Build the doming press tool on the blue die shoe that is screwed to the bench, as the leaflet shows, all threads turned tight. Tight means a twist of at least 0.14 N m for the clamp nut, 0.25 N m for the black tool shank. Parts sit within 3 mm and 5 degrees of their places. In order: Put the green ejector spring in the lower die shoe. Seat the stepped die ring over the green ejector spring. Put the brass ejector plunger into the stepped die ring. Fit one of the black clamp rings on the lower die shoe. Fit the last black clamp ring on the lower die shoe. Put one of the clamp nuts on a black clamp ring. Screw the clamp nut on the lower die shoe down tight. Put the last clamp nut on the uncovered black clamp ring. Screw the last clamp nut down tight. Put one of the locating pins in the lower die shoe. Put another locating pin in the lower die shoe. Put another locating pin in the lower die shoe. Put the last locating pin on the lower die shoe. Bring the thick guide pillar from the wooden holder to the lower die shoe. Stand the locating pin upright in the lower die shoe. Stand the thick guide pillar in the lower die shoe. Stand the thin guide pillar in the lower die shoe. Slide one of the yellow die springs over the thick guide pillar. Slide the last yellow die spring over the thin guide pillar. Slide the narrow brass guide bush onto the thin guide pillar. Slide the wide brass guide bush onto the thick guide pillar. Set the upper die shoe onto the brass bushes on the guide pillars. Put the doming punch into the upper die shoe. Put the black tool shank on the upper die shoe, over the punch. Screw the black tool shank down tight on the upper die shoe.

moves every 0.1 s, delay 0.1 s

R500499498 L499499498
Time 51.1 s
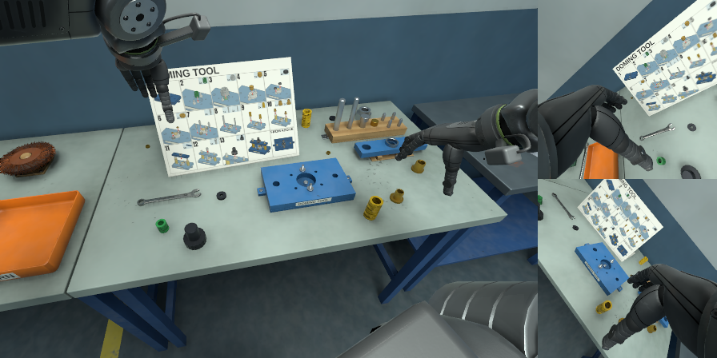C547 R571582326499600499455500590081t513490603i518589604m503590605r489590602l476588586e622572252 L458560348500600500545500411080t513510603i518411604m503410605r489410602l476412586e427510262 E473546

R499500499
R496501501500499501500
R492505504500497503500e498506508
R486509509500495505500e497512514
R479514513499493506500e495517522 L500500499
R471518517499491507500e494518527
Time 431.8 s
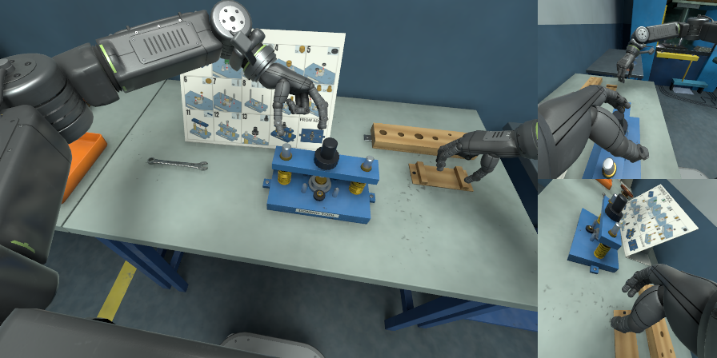C554 R600606326500600500427500569040t512513605i520565605m505566605r492534556l482533550e629550240 L517581333516571432403500477065t513500604i519423606m506422605r492466555l482467550e428554315 E509553

hold
hold
hold
hold
hold
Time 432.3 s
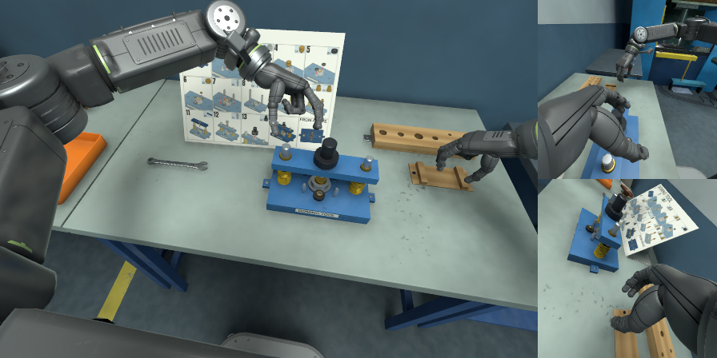C554 R600606326500600500427500569040t512513605i520565605m505566605r492534556l482533550e629550240 L516580333516571431403500478065t513500604i519423606m506422605r492466555l482467550e426554314 E509553

hold
hold
hold
hold
hold
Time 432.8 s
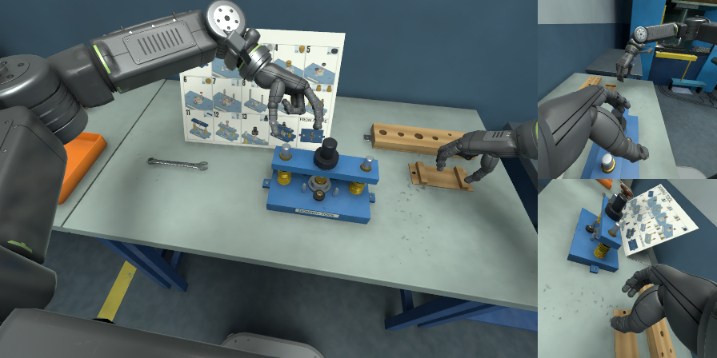C554 R600606326500600500427500569040t512513605i520565605m505566605r492534556l482533550e629550240 L516581333516571431403500478065t513500604i519423606m506422605r492466555l482467550e427554314 E509553

done
